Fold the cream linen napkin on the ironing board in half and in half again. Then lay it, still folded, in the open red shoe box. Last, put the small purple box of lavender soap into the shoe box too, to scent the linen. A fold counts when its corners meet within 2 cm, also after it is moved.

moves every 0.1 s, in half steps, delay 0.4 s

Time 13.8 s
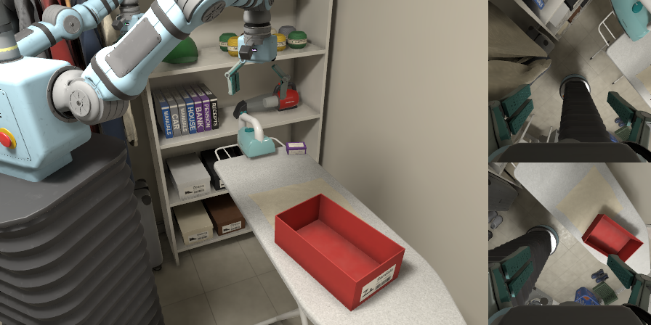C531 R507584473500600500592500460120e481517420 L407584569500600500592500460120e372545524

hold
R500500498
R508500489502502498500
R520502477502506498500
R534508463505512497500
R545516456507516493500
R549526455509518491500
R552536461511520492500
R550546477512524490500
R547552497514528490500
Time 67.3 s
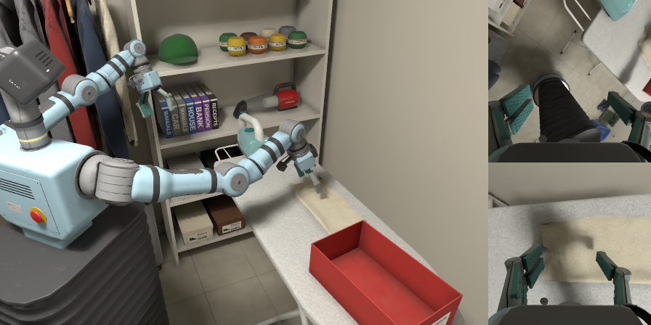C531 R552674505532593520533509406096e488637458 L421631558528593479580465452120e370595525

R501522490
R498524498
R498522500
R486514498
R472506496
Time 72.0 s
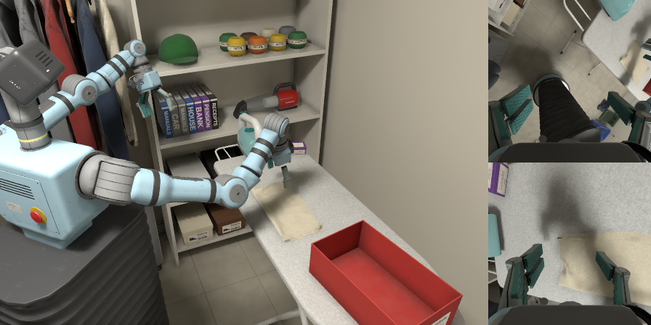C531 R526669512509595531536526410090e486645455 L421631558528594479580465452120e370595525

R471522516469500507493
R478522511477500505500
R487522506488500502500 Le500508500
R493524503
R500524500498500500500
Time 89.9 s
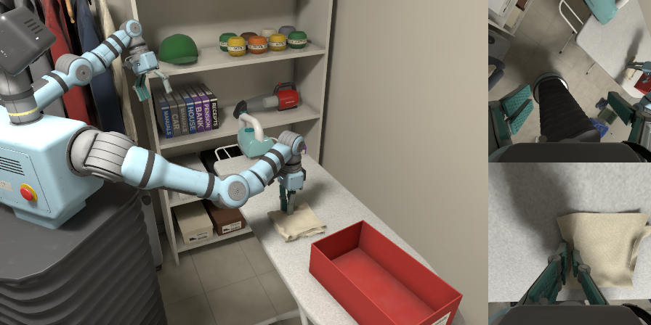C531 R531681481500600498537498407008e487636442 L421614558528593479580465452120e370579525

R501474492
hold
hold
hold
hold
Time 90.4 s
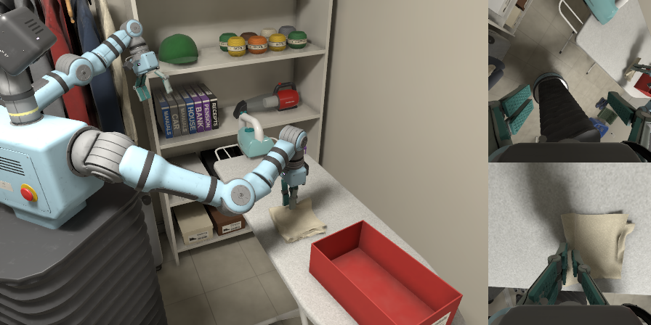C531 R532672477502600508537507407008e491633432 L421614558528594479580465452120e370579525

hold
R498488500e500490498 L500490500e500494500
R500472500e500472498 L500474500e500478500
R500458500e500458498 L500456500e500458500
R498450500e500452500 L498448500e498446498
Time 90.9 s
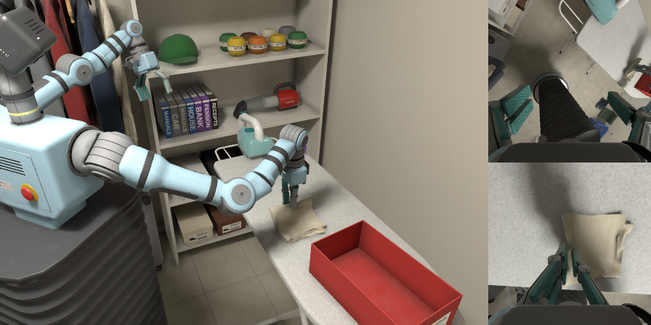C531 R532672478502600508537507407008e491633432 L421614558528594479580465452120e370579525

R498444500e502450500 L498444500e498442498
R500446500e502450500 L500448500e498446498
R500458500e500456498 L500458500e500458500
R500472500e498464498 L502472502e502474502
hold
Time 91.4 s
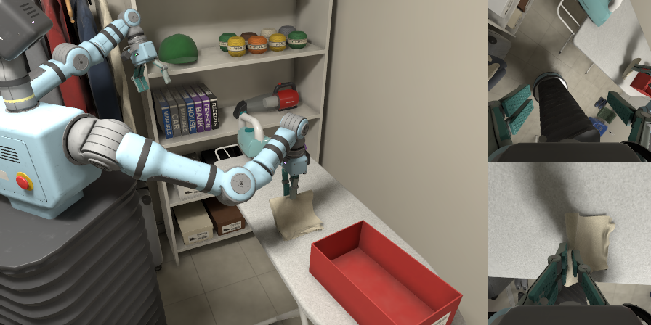C531 R532662478502600508537507407008e491625432 L421604558529594479580465452120e370571524

hold
hold
R500498500
hold
hold
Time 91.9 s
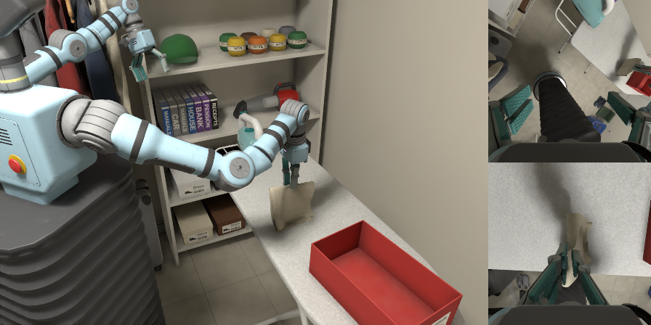C531 R532654477502600508537507407008e491614432 L421597558528594479580465452120e371561525

hold
L498498500
R500492498502500500500
R501470494508498499500
R504444488514498498500
R507420483516498500500
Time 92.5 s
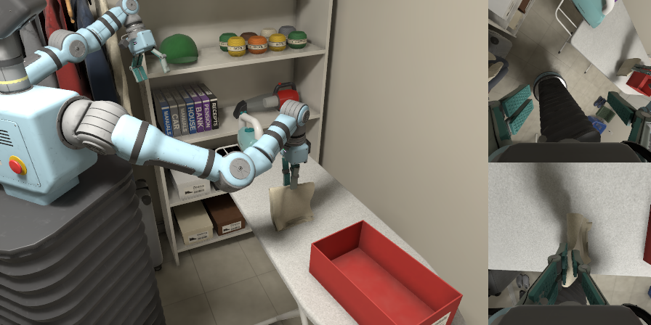C531 R532654478502600508537507407008e491615432 L421597558528594479580465452120e371562525

R509406477516496502500
R517408466510494501500
R525420453
R533446440500496500500
R539466429498496500500
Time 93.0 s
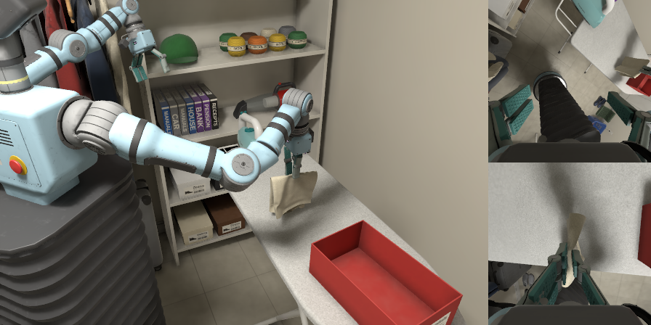C531 R533641475502598518538516409008e494609424 L421597558528593479580465452120e370562525

R542486423492496499500
R544494420488498496500
R544498424486498496500
R544498422486498496500
R544500424484498496500
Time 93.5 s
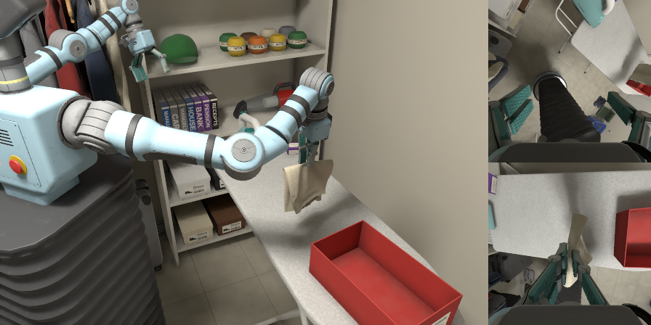C531 R540626462501598521542519411008e497596416 L421597559528593479580465452120e370562525

R544500424481498493500
R541498425475498492500
R541498427469498489500
R536498437466498487500
R535498441462498484500
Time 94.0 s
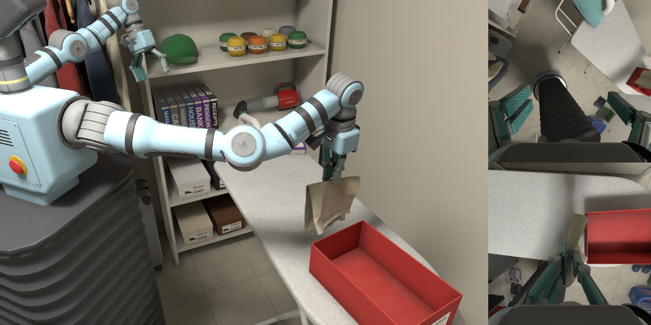C531 R553625439503599510545508411008e498590416 L421597558528593479580465452120e370562525

R535498443462498482500
R535498441464498481500
R539500431466498481500
R544500424468498483500
R546498422472496482500
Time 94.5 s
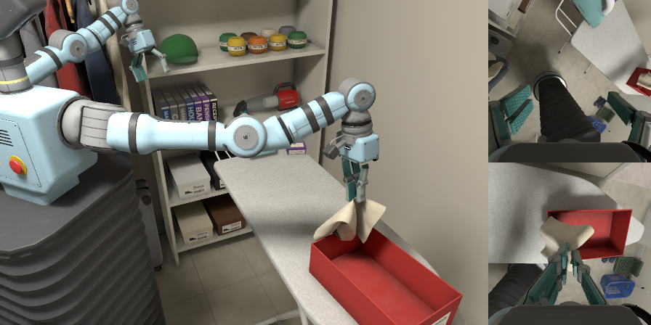C531 R563625421512598483546480414007e499587422 L421597558528594479580465452120e370562525

R541498429476496482500
R533498444480498483500
R524498463486498486500
R513496482493498493500
hold
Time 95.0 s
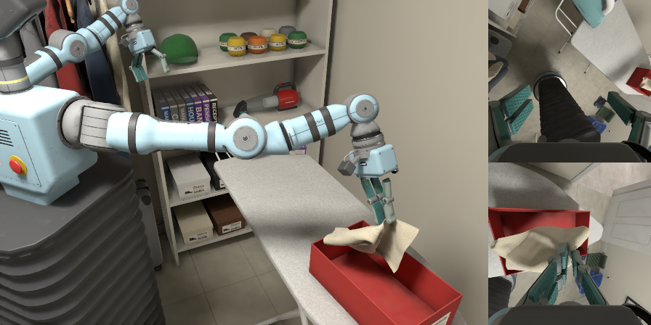C531 R573626402527587459543451424007e499587421 L421597558528593479580465452120e370562525

hold
hold
hold
hold
hold
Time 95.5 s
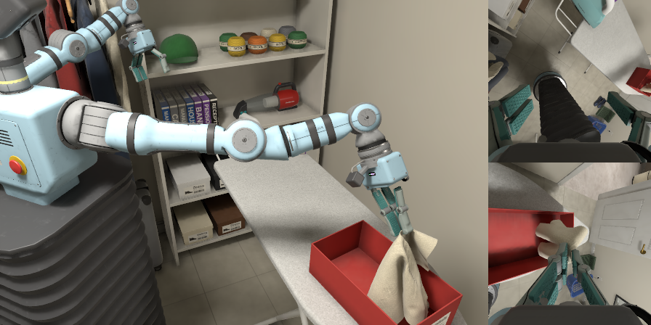C531 R577626395533582453540443428007e499588419 L421597558528594479580465452120e370562525

hold
hold
hold
hold
hold
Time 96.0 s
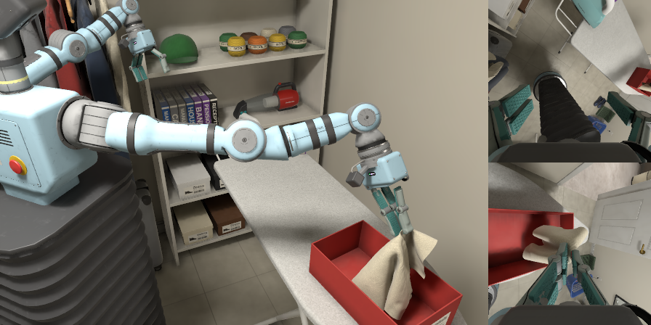C531 R578626395534582453540442429007e499588419 L421597558528594479580465452120e370562525

hold
hold
hold
hold
hold
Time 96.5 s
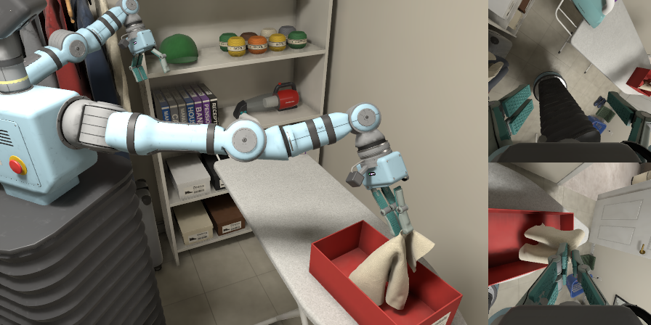C531 R578626395534582453540442429007e499588419 L421597558528594479580465452120e370562525

hold
hold
hold
hold
hold
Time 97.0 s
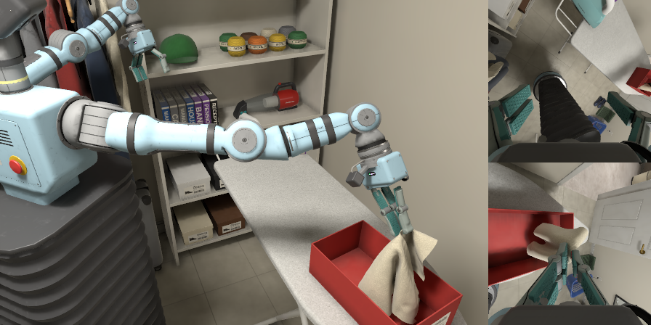C531 R578626395534582453540442429007e499588419 L421597558528594479580465452120e370562525

hold
hold
hold
hold
hold
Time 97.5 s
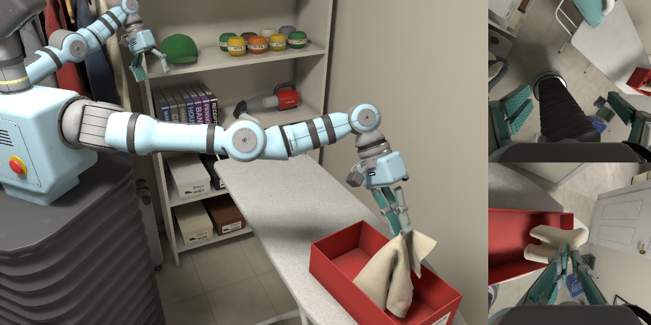C531 R578626395534582453540442429007e499588419 L421597558528594479580465452120e370562525

hold
hold
hold
hold
hold
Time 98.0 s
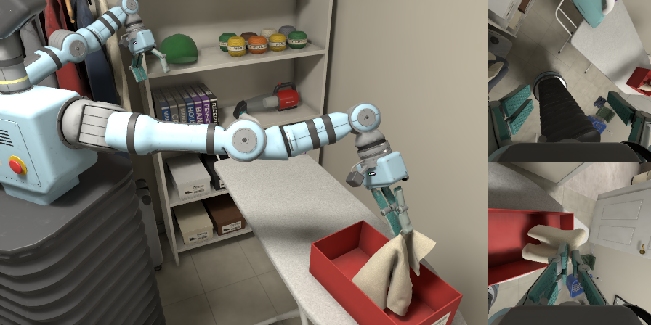C531 R578626395534582453540442429007e499588419 L421597558528594479580465452120e370562525

hold
hold
hold
hold
hold
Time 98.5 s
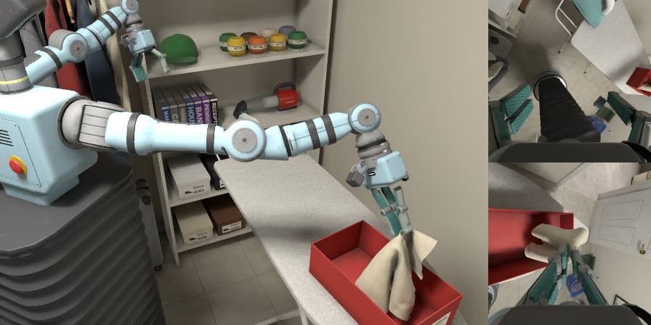C531 R578626395534582453540442429007e499588419 L421597558528594479580465452120e370562525

hold
hold
hold
hold
hold
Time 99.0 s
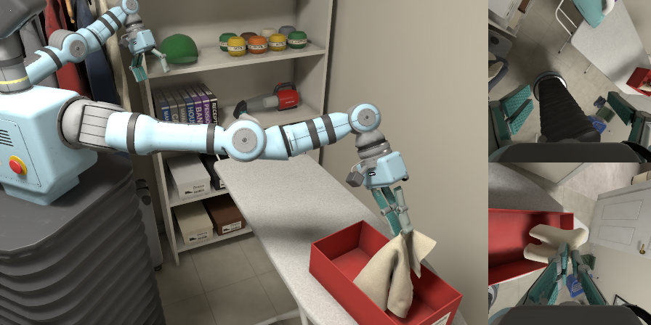C531 R578626395534582453540442429007e499588419 L421597558528594479580465452120e370562525

hold
hold
hold
hold
hold
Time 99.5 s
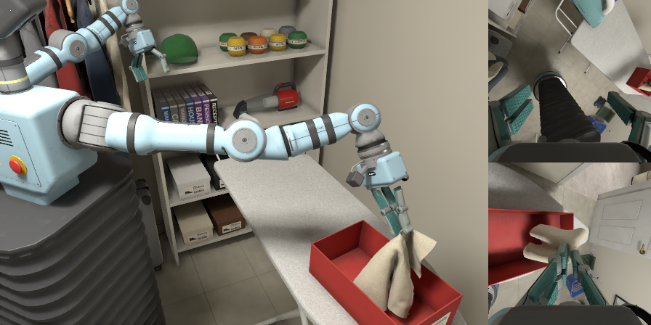C531 R578626395534582453540442429007e499588419 L421597558528594479580465452120e370562525

hold
hold
hold
hold
hold
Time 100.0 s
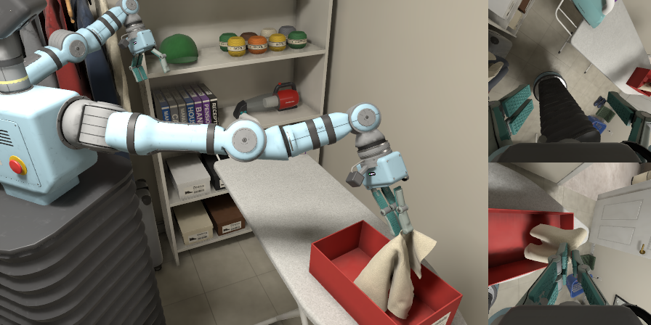C531 R578626395534582453540442429007e499588419 L421597558528594479580465452120e370562525

hold
hold
hold
hold
hold
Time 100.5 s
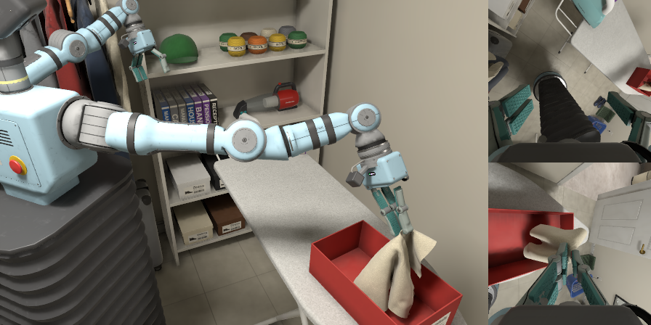C531 R578626395534582453540442429007e499588419 L421597558528594479580465452120e370562525

hold
R503518490495500493500
R509538479490500488500
R512550472490498486500
R515554468494498487500
R517558468496496487500
R514558472500496488500
R506558487503498492500
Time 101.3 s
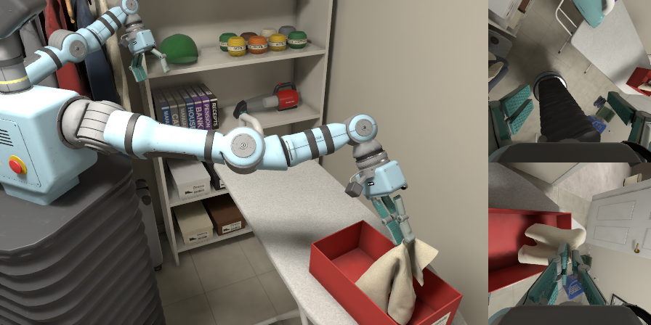C531 R579631392538577449536437432007e498592416 L421597559528593479580465452120e370562525

R497556504506498499500
R489554521510498503500
R481548534511498506500
R473542547515500510500
R470536552518500515500
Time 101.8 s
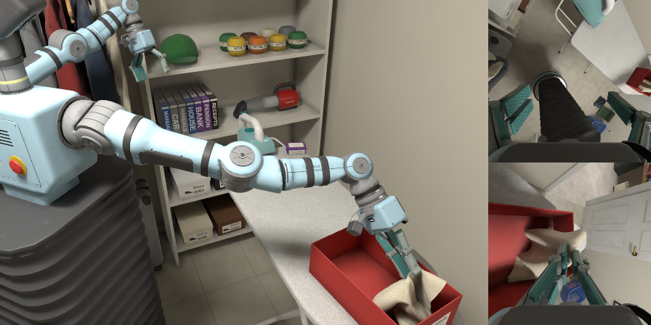C531 R582647386546573448532433433007e496598411 L421597558528594479580465452120e370562525

R468534554524498518500
R470536552530496519500
R471538548534496517500
R473538547534496513500
R474538541535496511500
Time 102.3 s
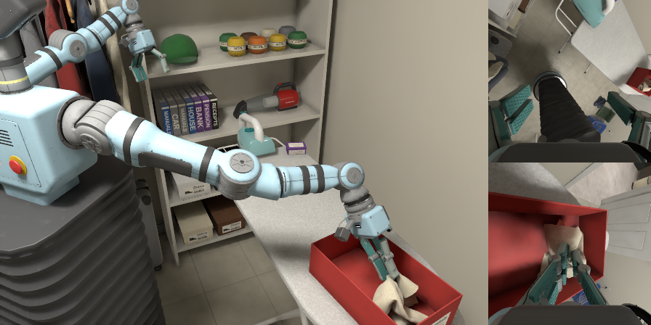C531 R576659397539582458538444426007e495603411 L421597558528594479580465452120e370562525

R474536537537496510500
R479530531535496509500
R482524526531496509500
R484522524521496505500
R487520522512498502500
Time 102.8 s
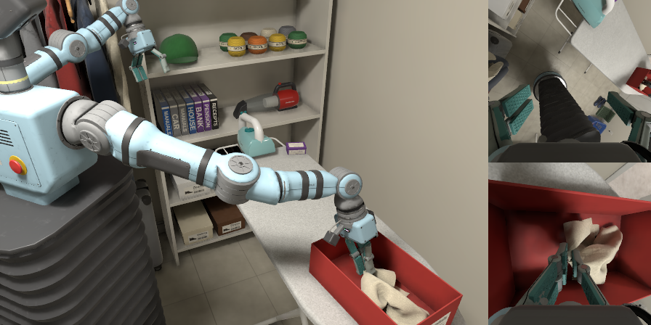C531 R569669408530594482545470416007e494603408 L421597558528594479580465452120e370562525

R487518520
R489516521
R492510513502500500500
hold
hold
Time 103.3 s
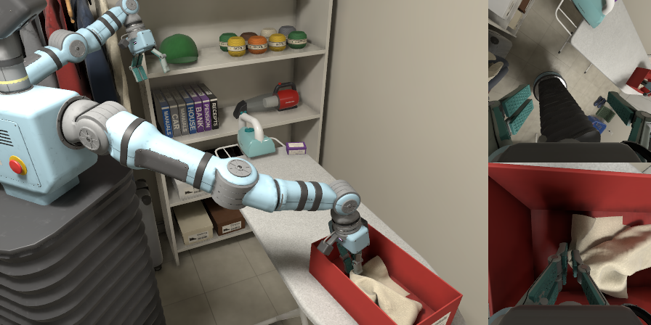C531 R565676415525597505549491413007e493604405 L421597558528594479580465452120e370562525

hold
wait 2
R502490498492500501500
R505482497484502502500
R507474495474504500500
R509468493468506499500
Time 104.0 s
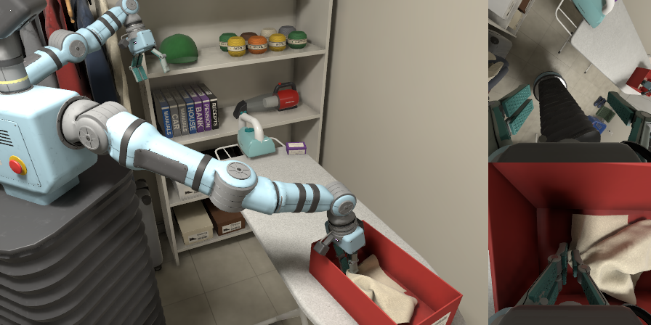C531 R563678418525597506549493413007e492606404 L421597558528594479580465452120e370562525

R514466488470512496500
R515472482475518494500
R513482482481516493500
R508490489489510494500
R505494493494506497500
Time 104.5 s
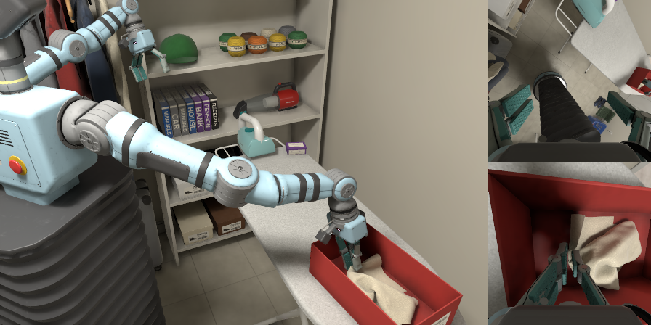C531 R565674417525597491547480414007e493606410 L421597558528594479580465452120e370562525

hold
hold
hold
hold
hold
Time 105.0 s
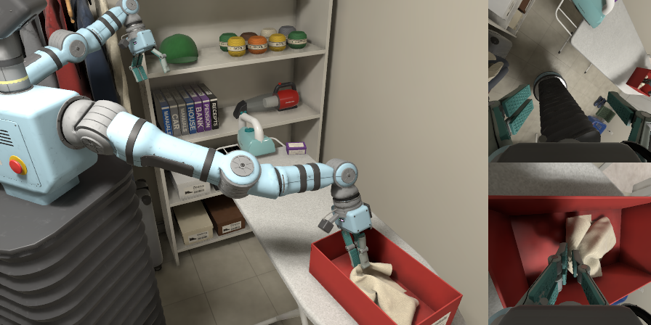C531 R568668413526592472536464414007e494606417 L421597558528594479580465452120e370562525

hold
R498474500494498501500
R498444498490498502500
R499424494493496505500
R499412492495494509500
R499406494496494512500
R498410500497496510500
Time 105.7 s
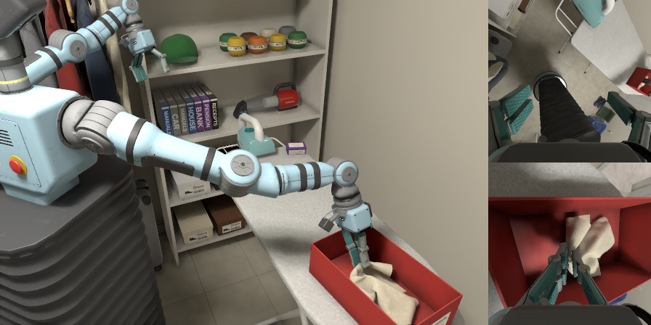C531 R568666413526592470536462415007e495606416 L421597558528594479580465452120e370562525

R494410511497498510500
R490412525499500510500
R486416540499504504500
R484420556500510500500
R480426568500512498500
